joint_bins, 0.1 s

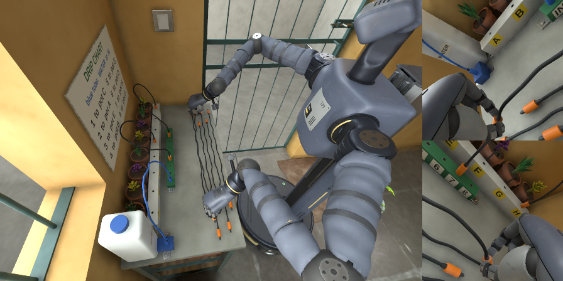R joints 90 40 -111 101 43 -58 64, 602 -184 72, 6 -22 -97, 98 21 1, 2, tips 16 35 124, 16 59 125, 6 45 63, -10 43 55, -22 42 51. L joints 83 67 -109 131 33 -89 92, 433 330 72, -8 25 -97, -92 -39 -2, 2, tips 15 -35 124, 16 -58 126, 7 -45 63, -10 -43 56, -22 -42 51. Torso joints 661. Base. Camera 445 585 751, 5 -66 -75, -99 -14 6

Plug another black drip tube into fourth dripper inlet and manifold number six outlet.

128 138 133 133 135 136 129 0 128 128 128 128 128 128 128 128 128 128 128 128 128 128 128 127 135 131 135 126 133 138 1 128 128 128 128 128 128 128 128 128 128 128 128 128 128 128 128 128 128 128
